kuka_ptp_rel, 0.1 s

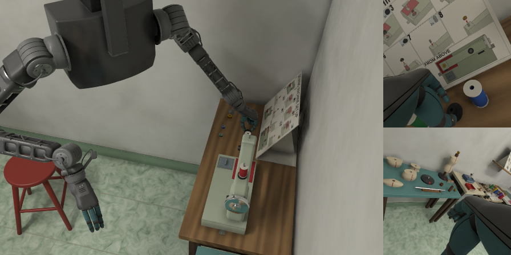R joints -16 57 -22 133 10 -63 55, 373 -258 269, 0 0 -100, 100 -1 0, 96, tips 15 -12 123, 21 106 124, 4 106 125, -13 107 122. L joints -47 30 19 77 -2 -16 70, 118 639 28, 1 0 -100, -58 -82 0, 15, tips 15 -26 125, 16 -68 126, 6 -44 75, -10 -40 66. Torso joints 560. Base. Camera 1165 -375 1355, -62 39 -68, 52 85 2

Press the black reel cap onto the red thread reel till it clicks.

L: PTP_REL {A1 0.54, A2 -0.17, A3 -0.13, A4 -0.80, A5 -0.21, A6 0.40, A7 -0.13}
L: GRIP(10.1)
L: SET_thumb({thumb_x 0.0, thumb_y -2.9, thumb_z 0.0})
L: SET_index({index_x 0.1, index_y 3.1, index_z 0.0})
